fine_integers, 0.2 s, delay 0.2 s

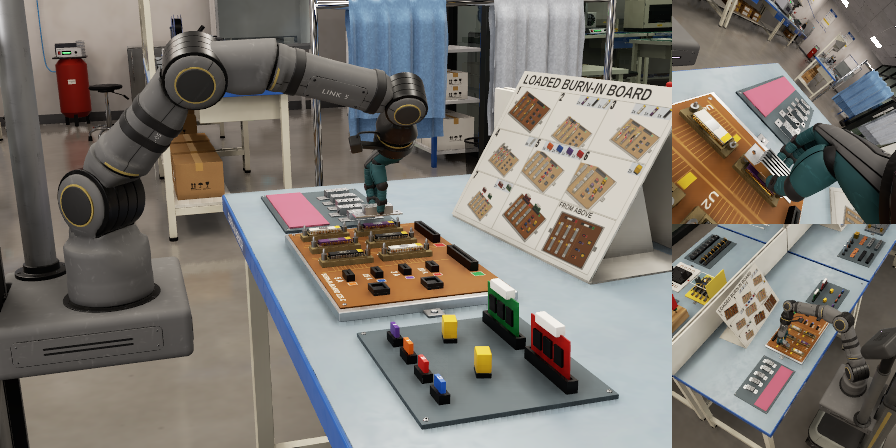R 504 0 865, 0 0 -100, 1 100 0, 18, tips 13 25 104, 17 55 105, 4 55 105. Base. Camera 119 -1230 1185, 24 94 -26, 97 -25 -3
50370,34,86532,183,31382,45,1787,1281,2456,10422,1722,5490,10484,358,5517,10520,0,0,0

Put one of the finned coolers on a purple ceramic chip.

50469,-125,85933,-92,31363,149,327,1493,4315,9735,1690,4281,10087,328,4813,10213,-1,0,0
